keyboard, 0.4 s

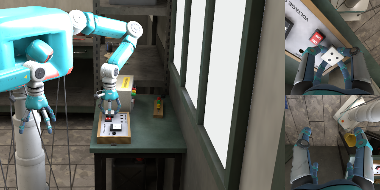R -378 637 1328, 0 100 0, 65 0 76, 126, tips 0 -73 123, 72 0 123, 0 72 123, -72 0 123. L -139 762 1754, 0 100 0, -100 0 -6, 38, tips 0 25 122, 25 0 122, 0 -26 122, -26 0 122. Base. Camera 815, 1 35 94, 100 -3 0

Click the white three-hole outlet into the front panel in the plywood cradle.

L> f4 x14
